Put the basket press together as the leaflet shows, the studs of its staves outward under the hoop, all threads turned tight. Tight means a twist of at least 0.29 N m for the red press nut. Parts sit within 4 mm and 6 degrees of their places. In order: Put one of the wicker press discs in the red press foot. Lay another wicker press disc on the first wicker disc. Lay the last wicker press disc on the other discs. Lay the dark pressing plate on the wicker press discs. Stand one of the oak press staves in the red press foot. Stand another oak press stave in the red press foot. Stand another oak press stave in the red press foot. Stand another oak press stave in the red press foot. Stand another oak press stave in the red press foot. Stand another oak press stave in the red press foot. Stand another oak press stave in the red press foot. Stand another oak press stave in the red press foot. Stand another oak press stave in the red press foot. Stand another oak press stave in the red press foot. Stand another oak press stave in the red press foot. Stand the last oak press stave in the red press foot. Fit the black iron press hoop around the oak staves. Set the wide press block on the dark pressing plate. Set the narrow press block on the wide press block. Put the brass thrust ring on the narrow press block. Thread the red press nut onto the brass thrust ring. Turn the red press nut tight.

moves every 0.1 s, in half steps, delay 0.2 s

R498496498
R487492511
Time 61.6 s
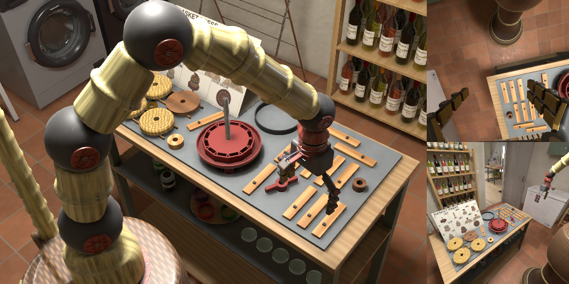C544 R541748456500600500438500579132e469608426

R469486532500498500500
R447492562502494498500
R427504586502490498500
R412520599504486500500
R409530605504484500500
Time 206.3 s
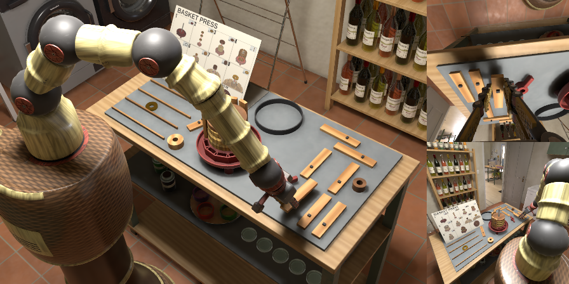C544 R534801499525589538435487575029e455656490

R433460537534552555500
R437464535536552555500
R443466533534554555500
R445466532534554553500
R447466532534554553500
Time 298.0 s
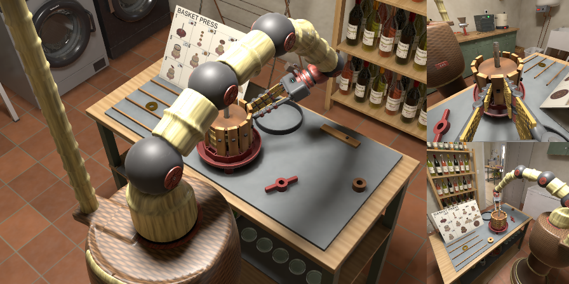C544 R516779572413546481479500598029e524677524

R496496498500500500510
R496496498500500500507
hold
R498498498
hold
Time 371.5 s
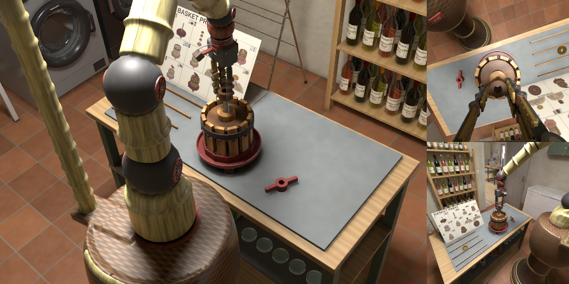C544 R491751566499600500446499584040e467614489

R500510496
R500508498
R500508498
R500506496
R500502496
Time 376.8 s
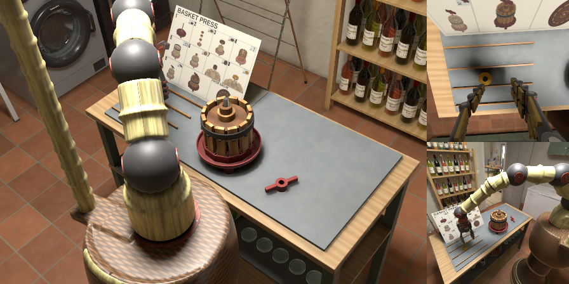C544 R421800628500600499580499440066e436670543

R481526514
R494514505
R500502500502500500500
hold
hold
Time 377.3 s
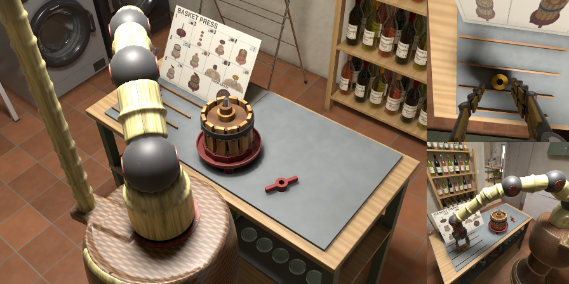C544 R416808633499600500585501447066e433680546

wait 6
R500494496
hold
hold
hold
R506508495
R509522493500502500500
R509528493
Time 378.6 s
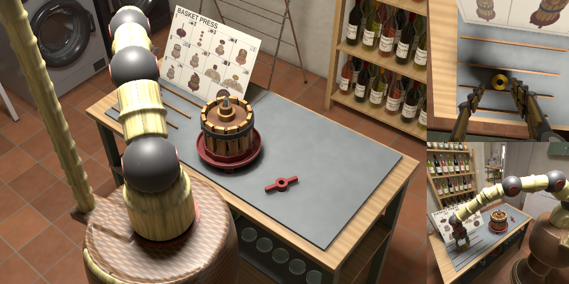C544 R416808633499600500585501447066e433680546

R504524496
R500518498
R500518496
R500508496
hold
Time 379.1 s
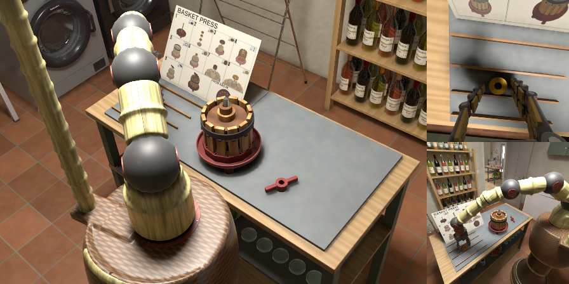C544 R417815632499600500584500446066e434685547

hold
R500496496502500500472
Re498528502
hold
R500496498
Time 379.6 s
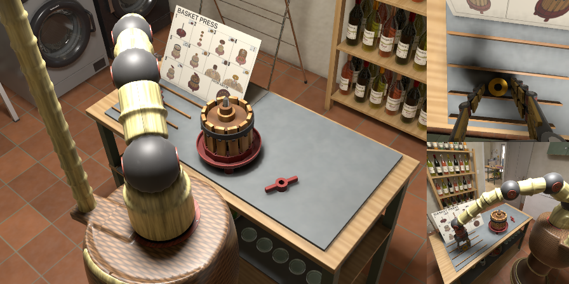C544 R417816632499600500584501446066e434686546

hold
R500498496500500500500
hold
hold
hold
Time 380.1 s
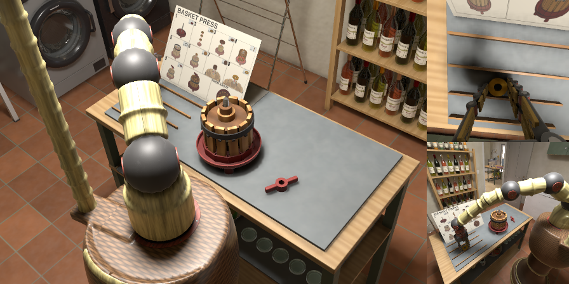C544 R417816632500600500584500446047e434686546

hold
hold
hold
R502468496
R507434493
R530404472500504500500
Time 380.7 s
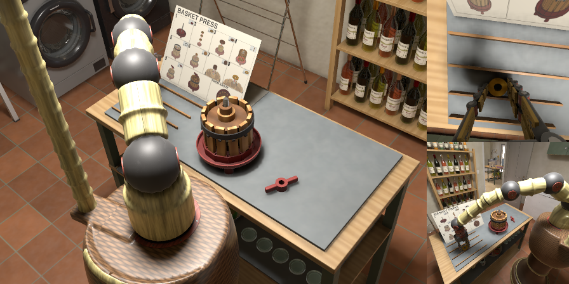C544 R417815632500600500584500446046e434685546

R557400440500508500500
R579404420500510500500
R587406417498510500500
R587412417496512500500
R587414419496514500500
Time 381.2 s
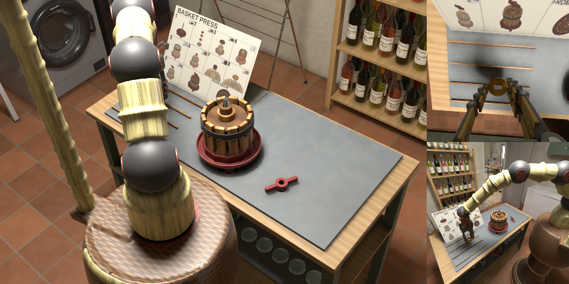C544 R431792619499600502581502441046e442657535

R585412421498516500500
R585408419498516500500e542426433
R587406417498516498500
R589408415496518498500
R589410417496518500500
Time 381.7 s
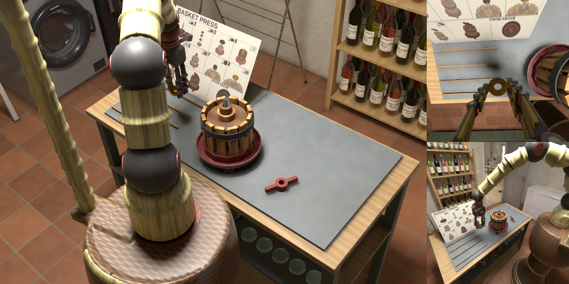C544 R453771599499600502572502431046e453634516

R589416415496518500500
R591422413498518500500
R594430409498518498500
R592446409498514498500
R585464413498512500500
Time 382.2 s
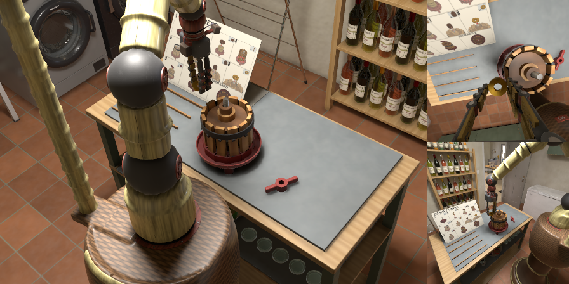C544 R475751578499600502561502420046e462617495

R568492431498508500500
R548514454
R524522476498502498500
R509516491
R502506496
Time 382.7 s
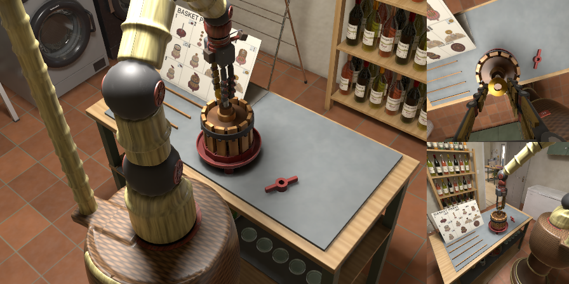C544 R490750564499600501556501417046e466614486

hold
R500494496500500500500
hold
hold
hold
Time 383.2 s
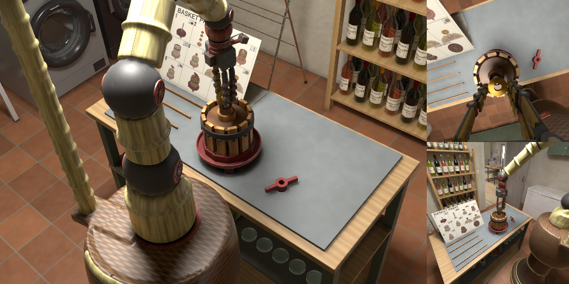C544 R490751564500600501555501417046e466614486

hold
hold
R502498496
R502500498
R504502502
R503504506
